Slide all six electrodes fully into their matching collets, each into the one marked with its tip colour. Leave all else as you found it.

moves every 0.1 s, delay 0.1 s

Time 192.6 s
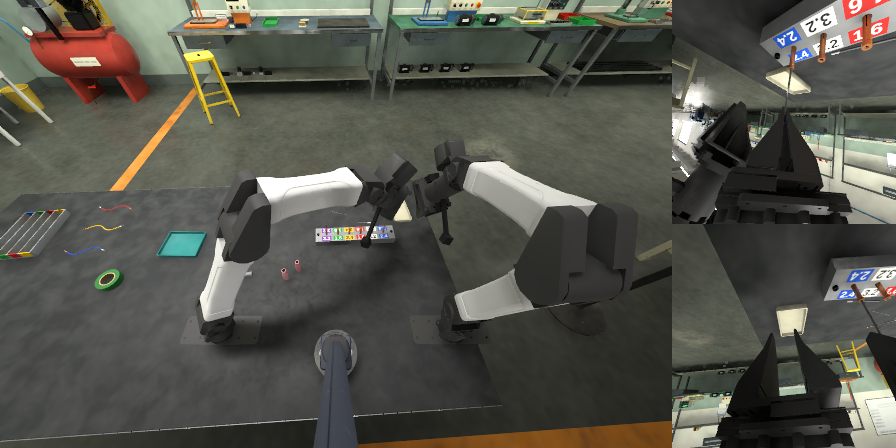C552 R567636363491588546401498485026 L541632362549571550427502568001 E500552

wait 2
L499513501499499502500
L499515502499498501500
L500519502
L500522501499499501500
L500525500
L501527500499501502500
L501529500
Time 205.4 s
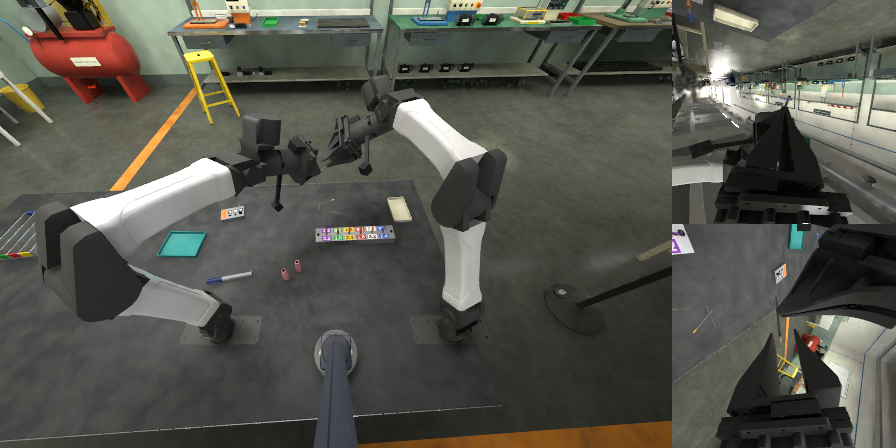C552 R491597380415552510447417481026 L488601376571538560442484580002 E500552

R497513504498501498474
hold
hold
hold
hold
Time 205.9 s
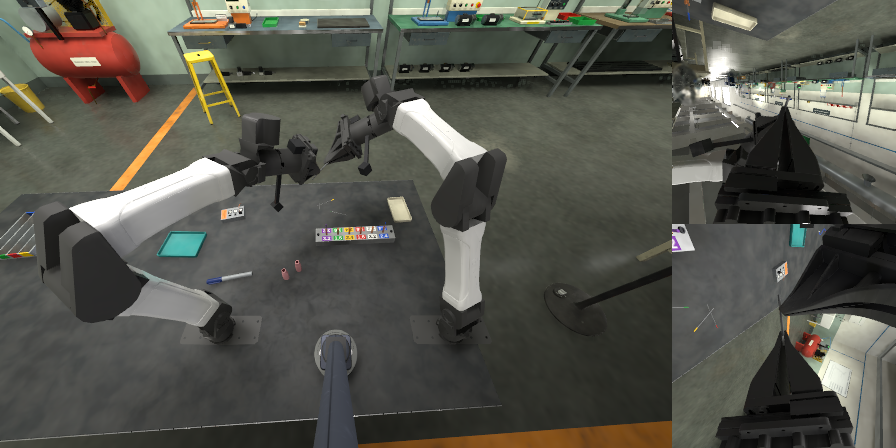C552 R491597380415552510447418481002 L488601376571537560441483579002 E500552

hold
L498496500502499499524
hold
hold
hold
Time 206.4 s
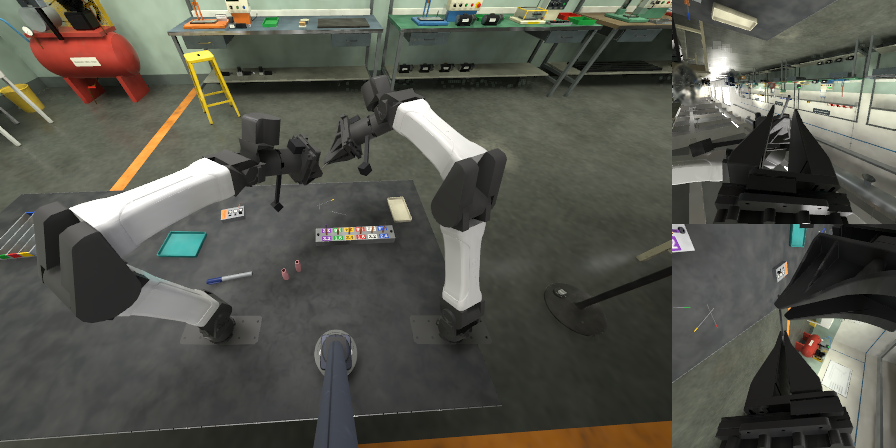C552 R491597380415552510447418481002 L488601376571537560441483579026 E500552

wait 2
R501509504499500498500 L494496496501500499500
R510504507501500497500 L487496488500501500500
R518502504506499495500 L493499477496503502500
R524502495512496491500 L510505466490507505500
R527506486517492488500 L532514457485511509500
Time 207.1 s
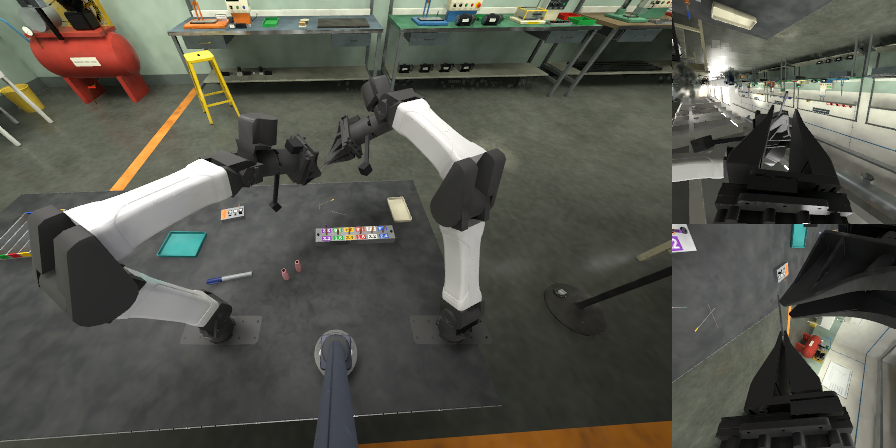C552 R493597381416553511446419479002 L486599374571537560441483579026 E500552

R528511478521489485500 L548522452481514512500
R528513474523487484500 L555524451480515514500
R528515477525486483500 L551529451480513516500
R528519481525485482500 L545532449481511518500
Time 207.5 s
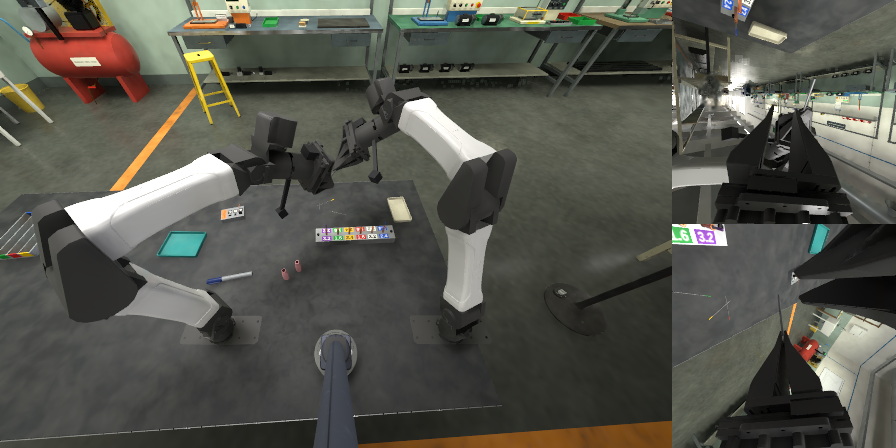C552 R499601376422561512439430463002 L501602361576550542457490590026 E500552

R528522483524484482500 L542533446483511519500
R530524484523484481500 L538532443485511519500
R532523484523483481500 L534531443487510520500
R532521485523482481500 L528529446489509519500
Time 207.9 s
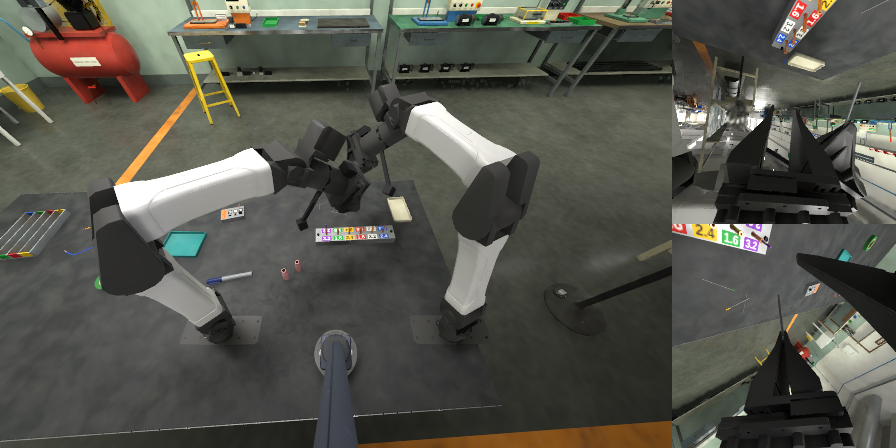C552 R507608371430570515436448443002 L516610345572566523472497596026 E500552

R532518486524481482500 L522526451491508518500
R531517487523481482500 L514521460493505515500
R532517488522480482500 L508516471495503513500
R532517489521480482500 L503510482
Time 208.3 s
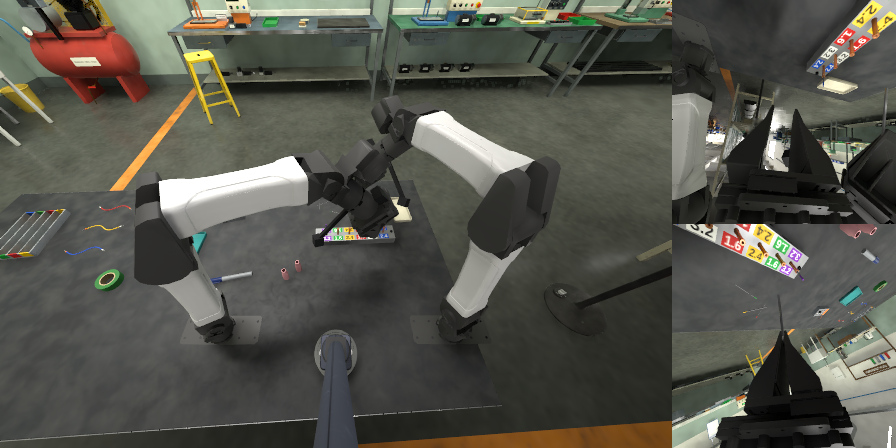C552 R515615365440578516440469426002 L525617330563577510483502598026 E500552

R531518490520480483500 L500506491
R528520491518482484500
R523520494515485487500
R516518498512489491500 L499502500500499502500
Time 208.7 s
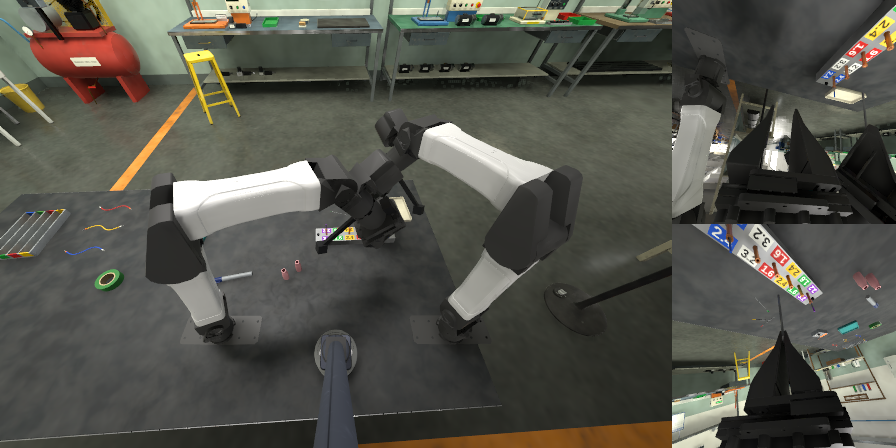C552 R524621360450584518450488414002 L525618327559580508483502599026 E500552

R509514503
R504508505508495497500
R501502506
hold
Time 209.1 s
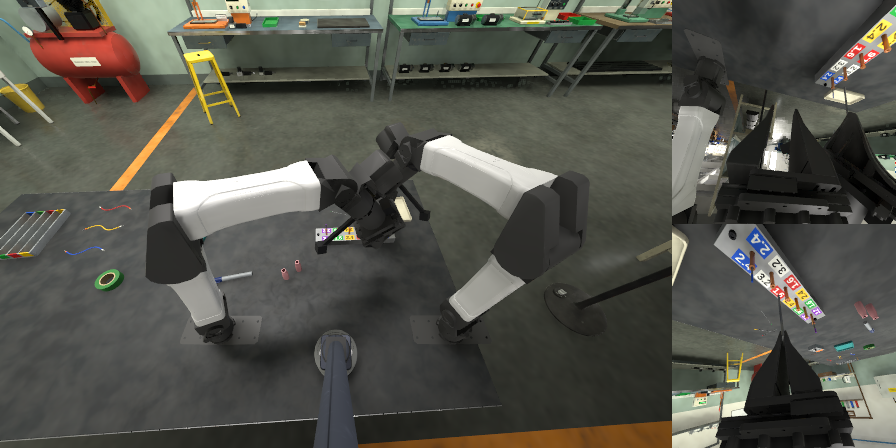C552 R527627359454587519455495411002 L525618327559580508483502599026 E500552

hold
hold
hold
hold
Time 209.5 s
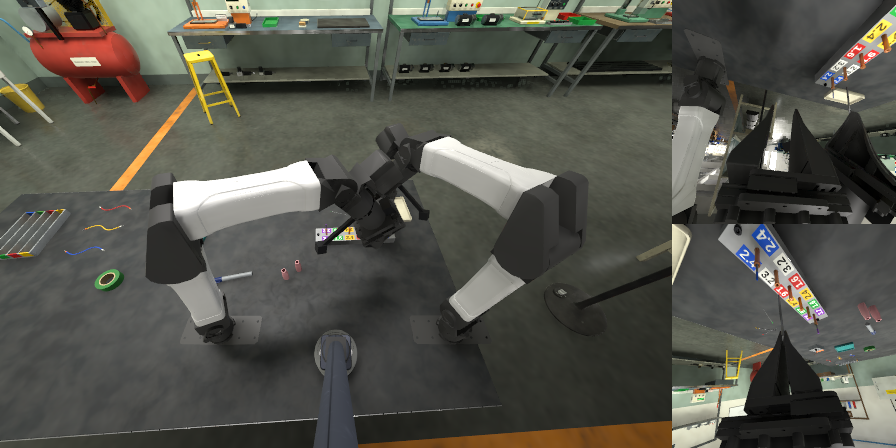C552 R527627360454586520456497410002 L525618327559580508483502599026 E500552

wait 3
R502500499503500502500
R504503499503501503500
R505505498503501504500
R503504499
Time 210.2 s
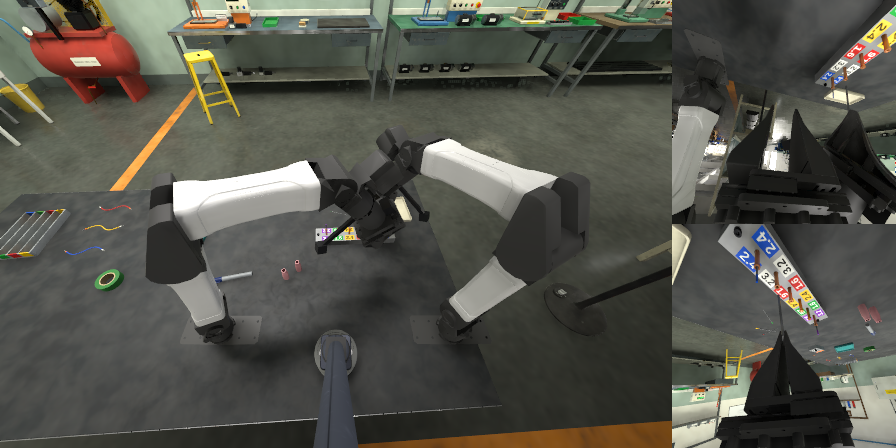C552 R528628359453586521455497411002 L525618327559580508483502599026 E500552

hold
R499498503504500504500
hold
R499496502503500503500
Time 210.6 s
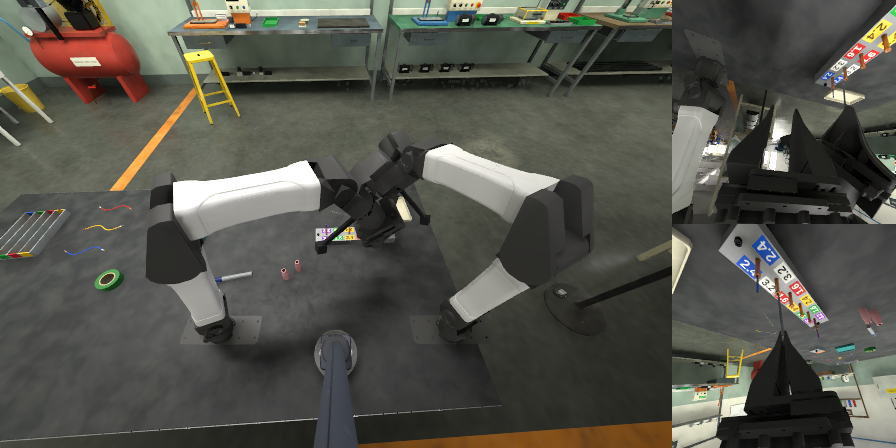C552 R528630359453585522455498411002 L525618327559580508483502599026 E500552

hold
R499496501
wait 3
R497497503502499502500
R495498506502498502500
R494499506
R494499507
hold
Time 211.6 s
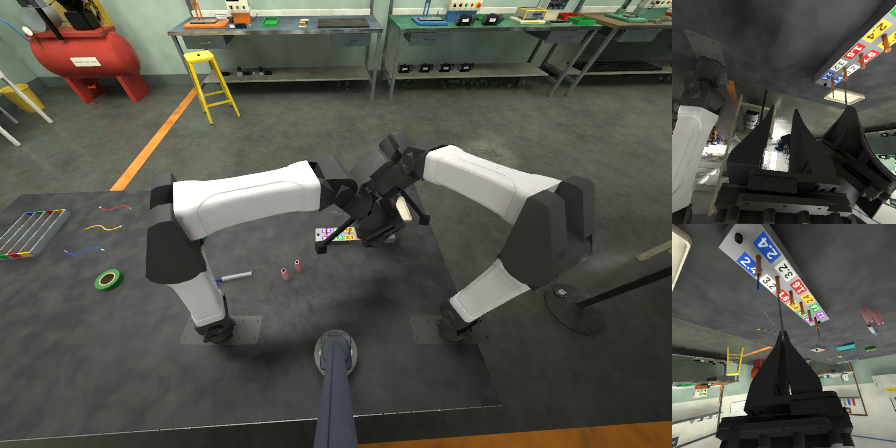C552 R528629360452585523455498411002 L525618327559580508483502599026 E500552

R495499506501498502500
hold
hold
hold
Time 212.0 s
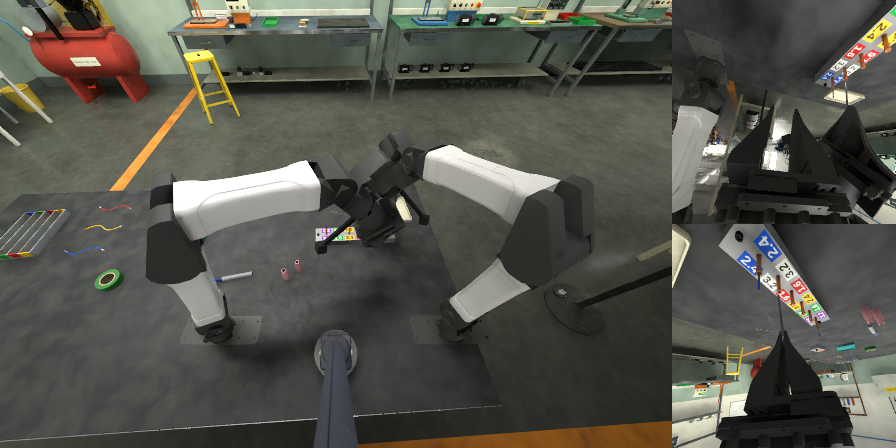C552 R528630360452585523455498411002 L525618327559580508483502599026 E500552

hold
hold
R496498505
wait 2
R498502502499500501500
R500506499497502500500
R501511498495502499500
R501515498494502498500
R501516498494502498500
hold
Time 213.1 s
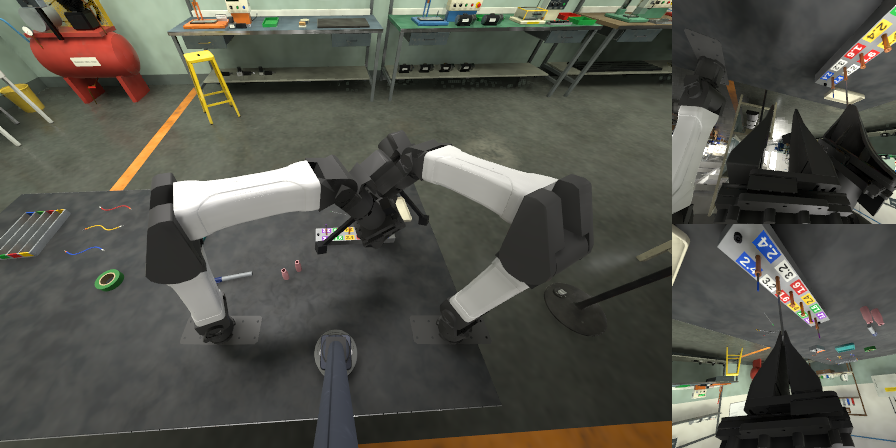C552 R528631360453585521455497411002 L525618327559580508483502599026 E500552

hold
hold
hold
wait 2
R502509498498501499509
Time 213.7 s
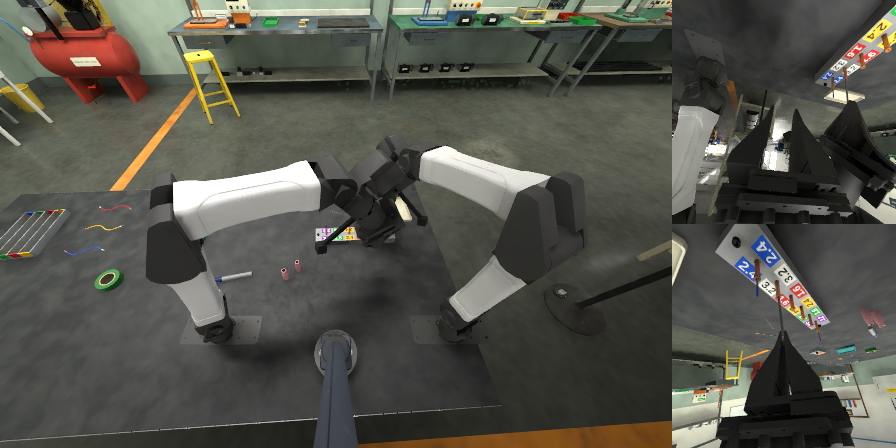C552 R527632360453586520455496411002 L525618327559580508483502599026 E500552

R501511499
R501514499498500500500
R501517499
R500520498499499500500
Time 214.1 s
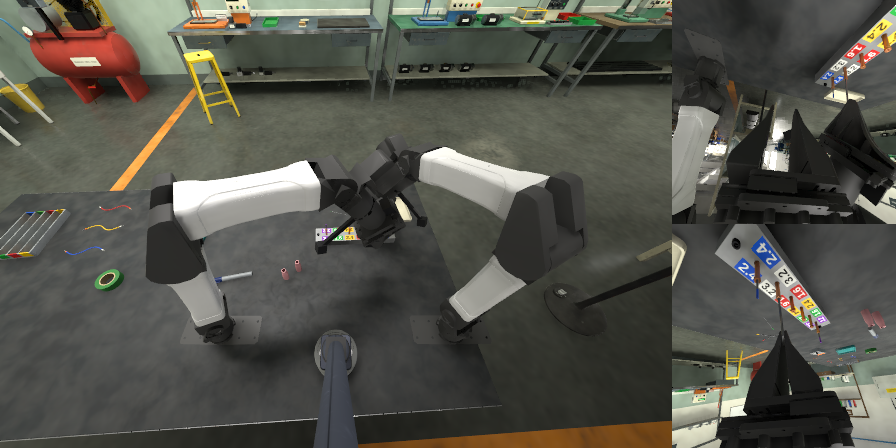C552 R527634360453586520455496411003 L525618327559580508483502599026 E500552

R499522498499498500500
R498523498
R498523499
R499524499498498500500
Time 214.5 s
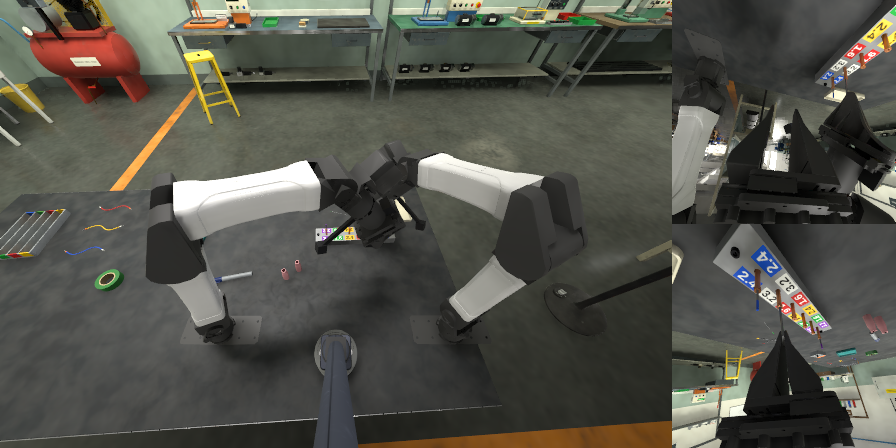C552 R527638360452586520455497411003 L525618327559580508483502599026 E500552

R500525499
R500522499
R499519498
hold
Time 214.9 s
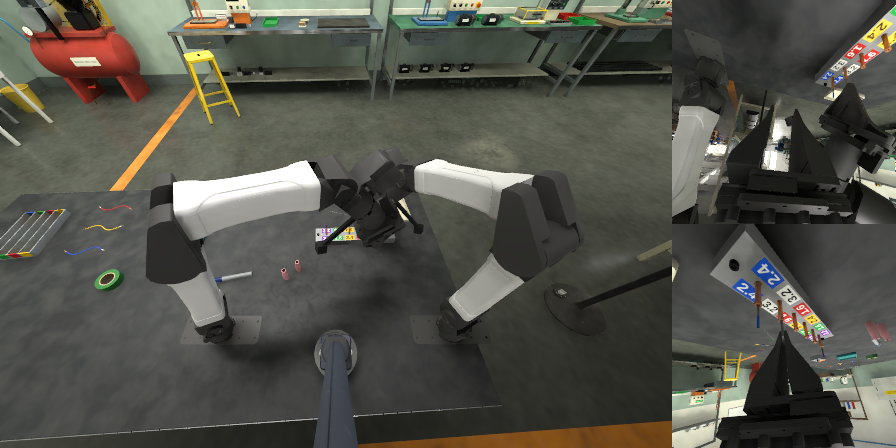C552 R527643360453586520456496410003 L525618327559580508483502599026 E500552

R499511498498499501512
hold
hold
hold
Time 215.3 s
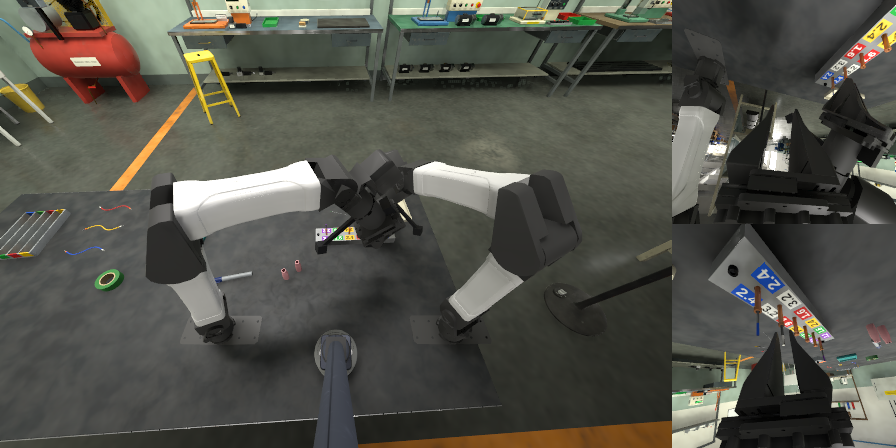C552 R527644360452586520456496410015 L525618327559580508483502599026 E500552

R499507499499499500500
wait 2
R499495500500499501500
R499484501502499502500 L500502501
R499476501 L497503506498495502500
R499468502502499502511 L493505512496490503500
R501461503 L489507517492484504500
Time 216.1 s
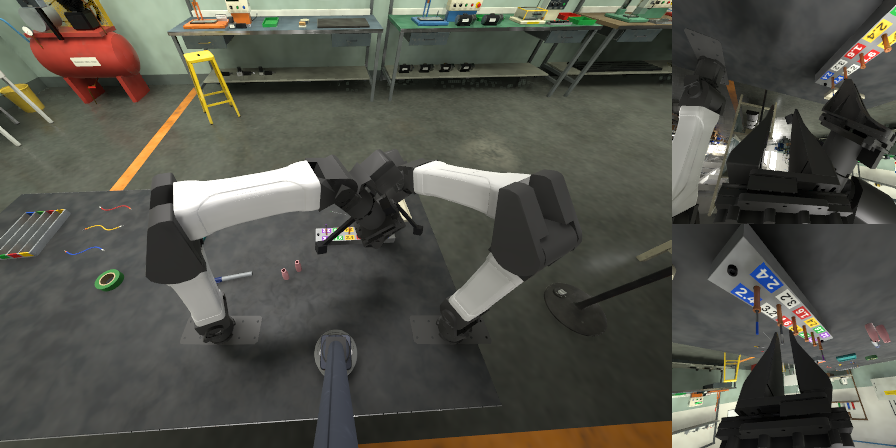C552 R527641360452586519456496410019 L524618327559580509482503598026 E500552

R508460502 L486509521489479505500
R528463500501499501500 L484510522487475505500
R548468498 L483511520486473505500
R559475495 L483510517486473505500
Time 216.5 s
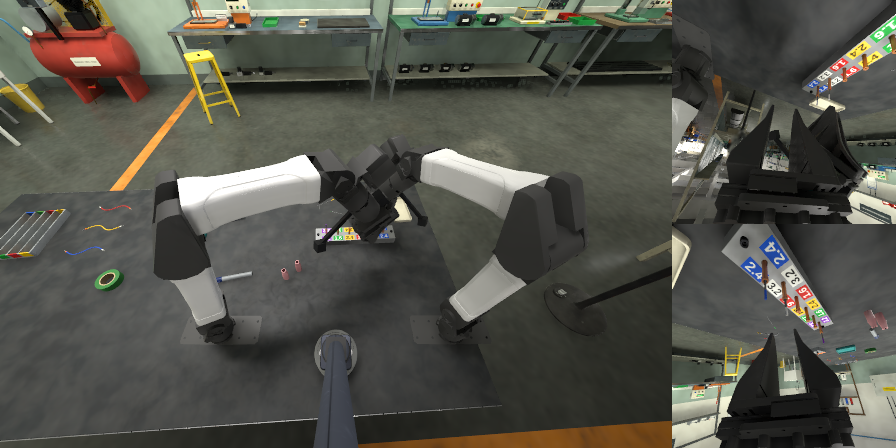C552 R532632363452585522455498411026 L520620333554583511463511592026 E500552

R559482490498498500500 L483509517486472504500
R544487486 L485509517486472504500
R528490486 L485509518486472504500
R514491489 L487508517486472504500
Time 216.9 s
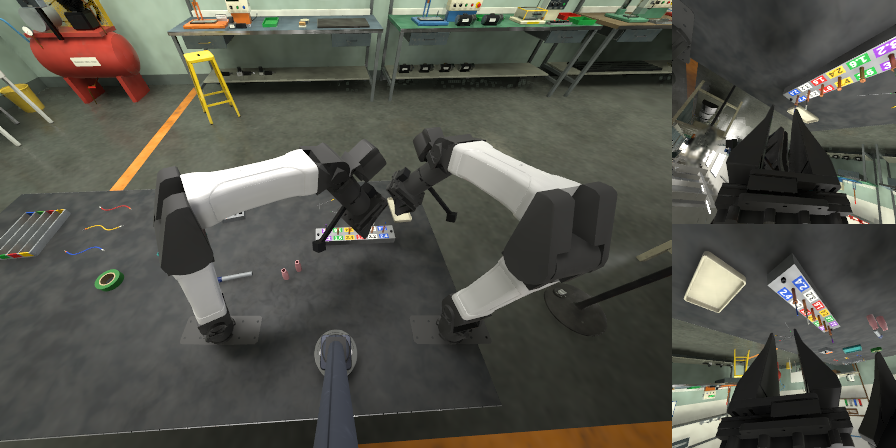C552 R549629361454586522453497412026 L516622338549586513442521579026 E500552

R505492492 L488508517486472504500
L490507517486471504500
L491506518486471504500
L493507518486471504500
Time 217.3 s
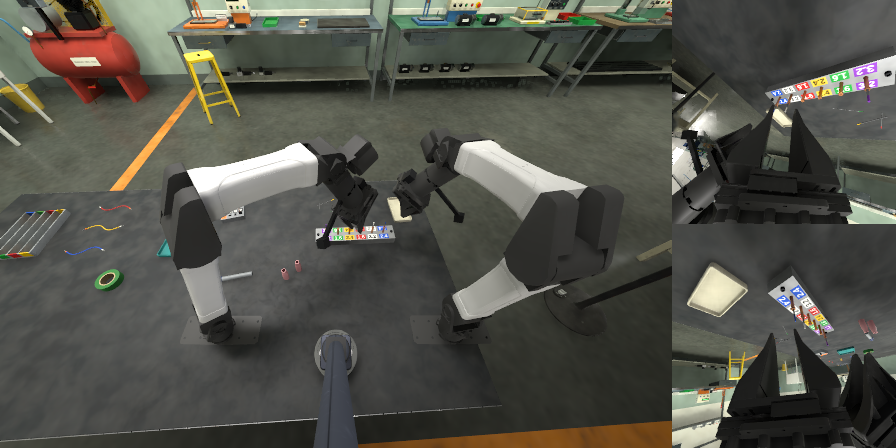C552 R550629359453586519455496411026 L513624343544589514425527560026 E500552

L494507519486471504500
L495508519487471504500
L497509519487471504500
L498510519487470504500
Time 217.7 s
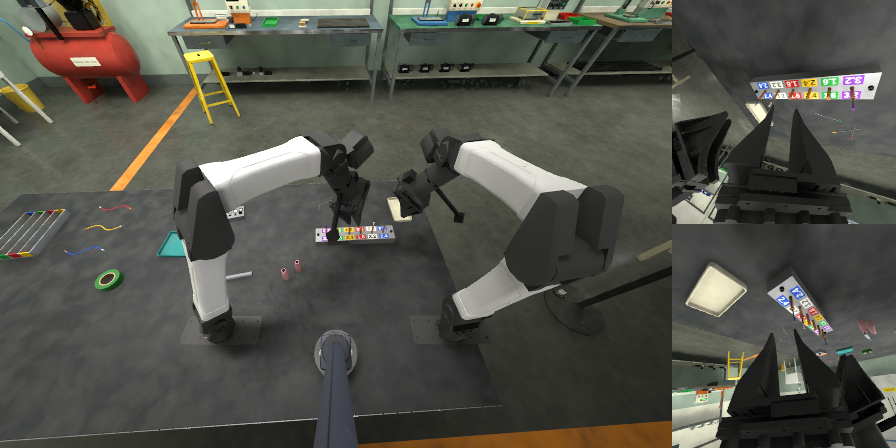C552 R550629359453586519456496410026 L512625349538591514412531536026 E500552

L499510520487470504500
L499510520488470504500
L499511521488470504500
L498511521488470504500
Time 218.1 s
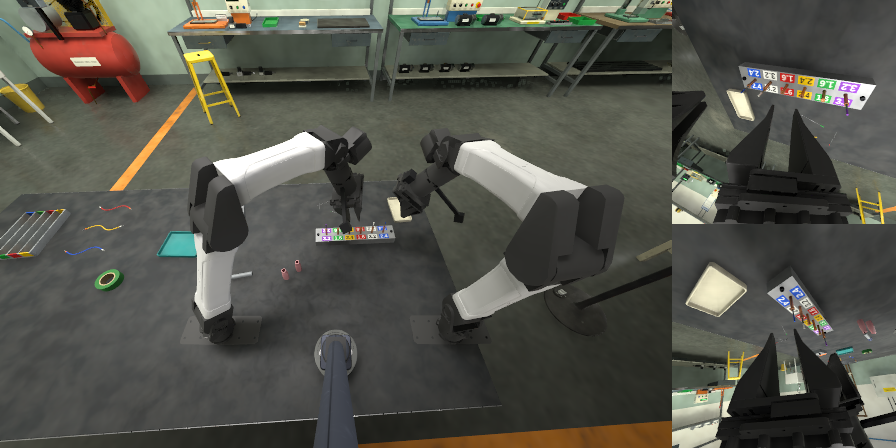C552 R550629359453586519456496410026 L513627354533593514406532510026 E500552

L498512522488469505500
L497513522489469505500
L497514523489469505500
L496515522489469505500
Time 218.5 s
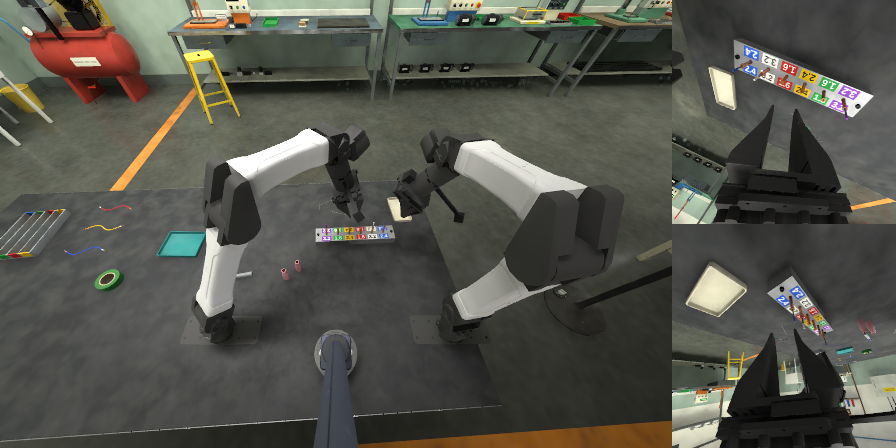C552 R550629359453586519456496410026 L513629360528595513406530482026 E500552

L496515524489469505500
L495516525490469505500
L494517525490469505500
L492518524490469505500
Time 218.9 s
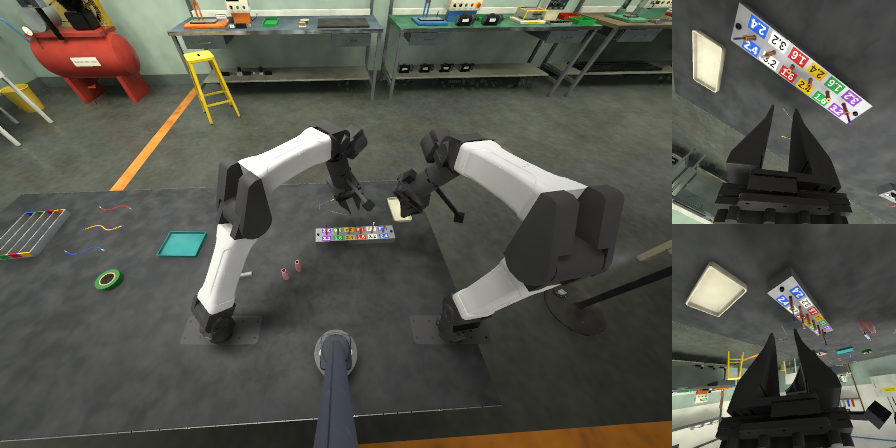C552 R550629359453586519456496410026 L513632367522597511414525456026 E500552

L491519524490469506500
L490520524490469506500
L490521523491469506500
L487522523491469506500
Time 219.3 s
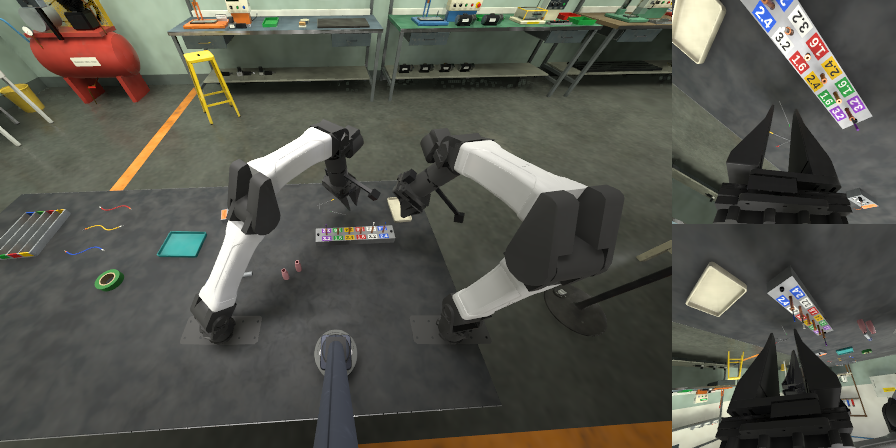C552 R550629359453586519456496410026 L512636374517598509427519434026 E500552

L486522522491468506500
L485523524492468506500
L484525524492469506500
L485531522493471506500
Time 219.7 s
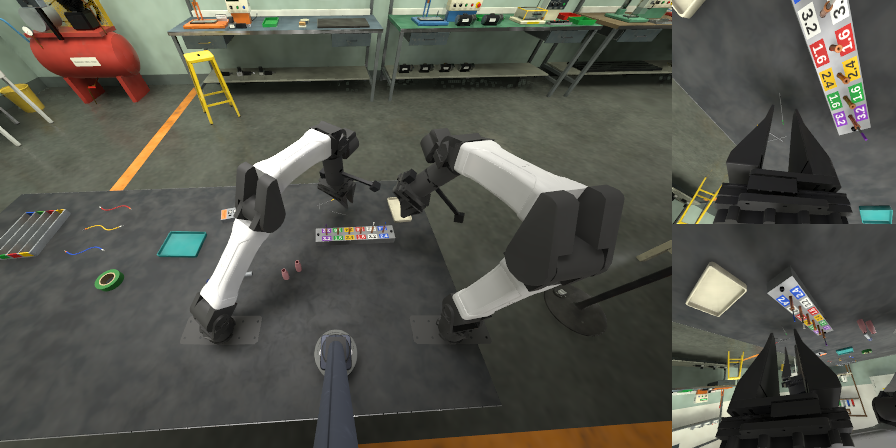C552 R550629359453586519456496410026 L509641381511599506447511416026 E500552

L487533520494475505500
L491520515497481502500
L496504512501487500500
L499497508503492499500
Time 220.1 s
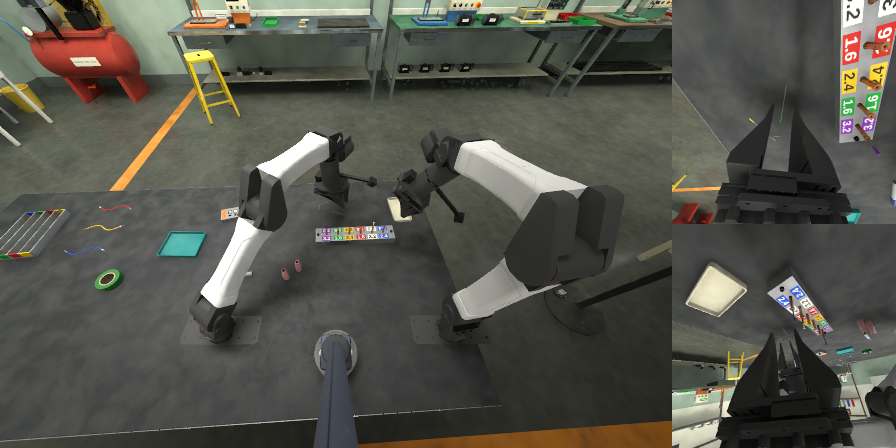C552 R550629359453586519456496410026 L507646385508600504464507407026 E500552

L500494507
hold
hold
hold
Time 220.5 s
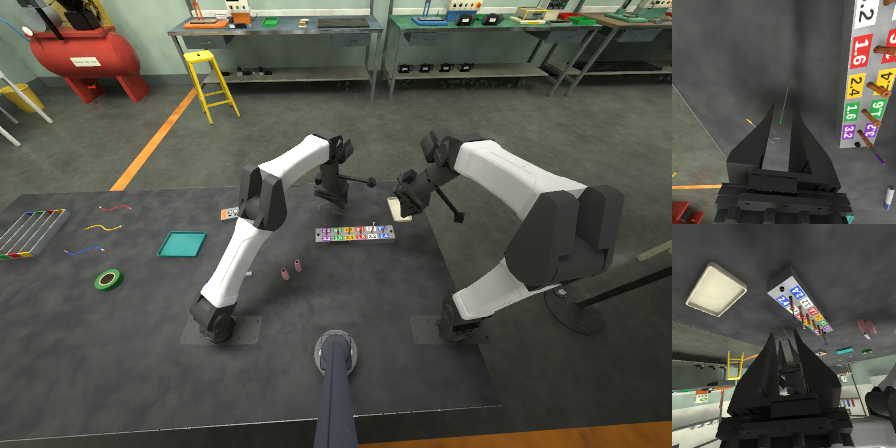C552 R550629359453586519456496410026 L507647386508600504467507406026 E500552

hold
L499489504503499499500
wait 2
L500494503503499498494
L502500503502498497500
L503510501
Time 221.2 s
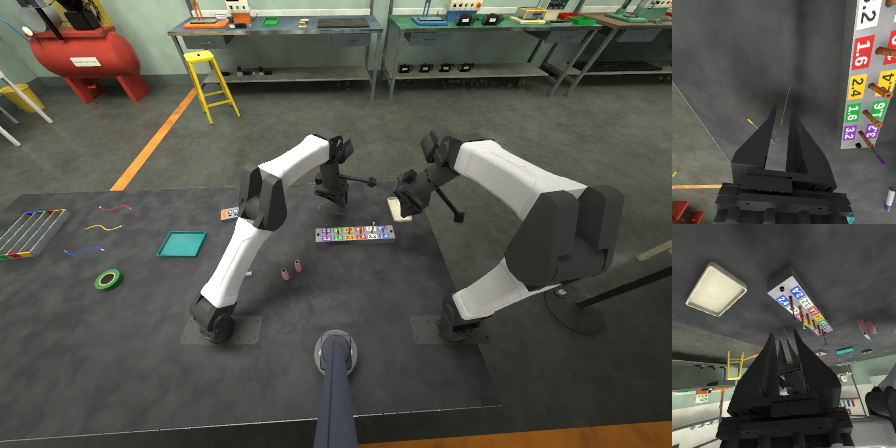C552 R550629359453586519456496410026 L507648386508600504467507406020 E500552

L504518500501498497500
L505524501501499497500
L506527503501499497500
L506524504501499497500
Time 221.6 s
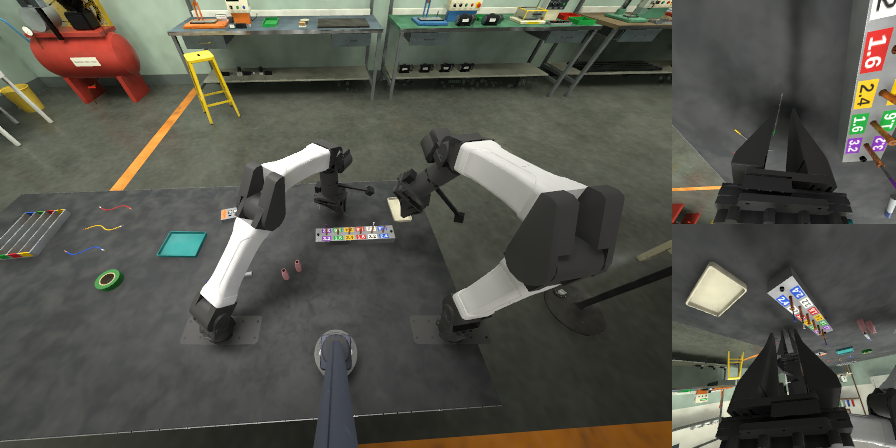C552 R550629359453586519456496410026 L506658384506600501467503406020 E500552

L505521504501499498500
L505520504500499498500
hold
hold
L504519504500499499497
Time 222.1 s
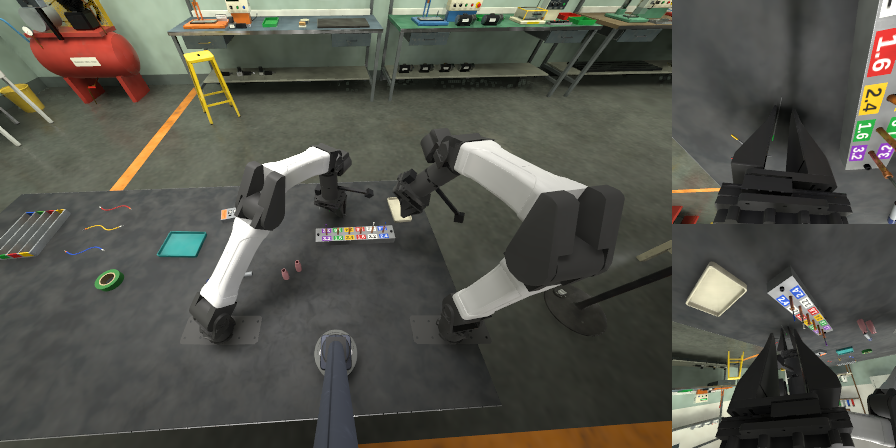C552 R550629359453586519456496410026 L506659384507600501467503406020 E500552

hold
L505519505501499499497
hold
L505519506501499499497
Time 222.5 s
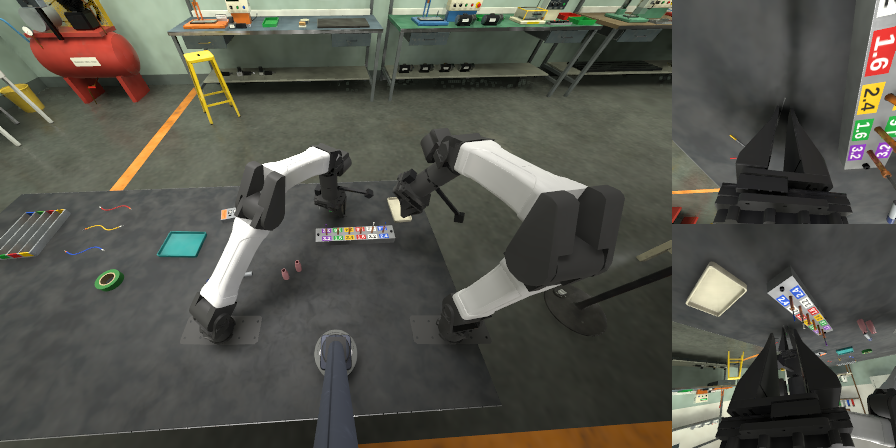C552 R550629359453586519456496410026 L506659383507600500467503406015 E500552

hold
L505519507501499499497
hold
L504519506501499499497
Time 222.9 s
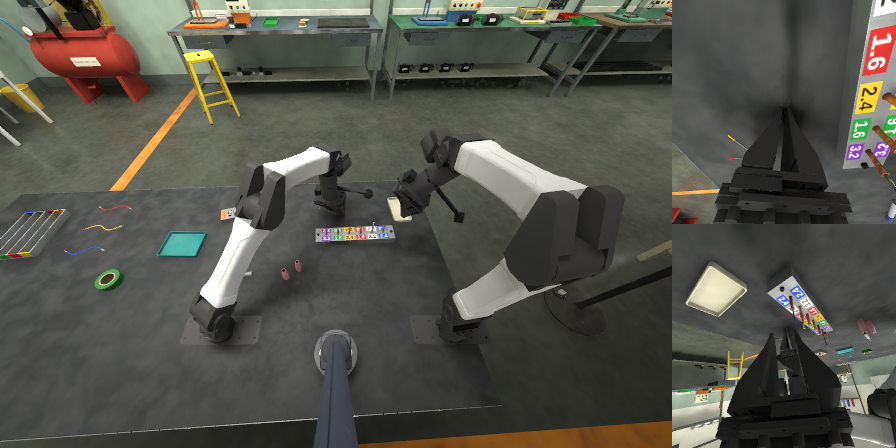C552 R550629359453586519456496410026 L507659384508600502467504406007 E500552

hold
hold
L499519498
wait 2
L499502499499499500500
L500488500
L499484500498499500500
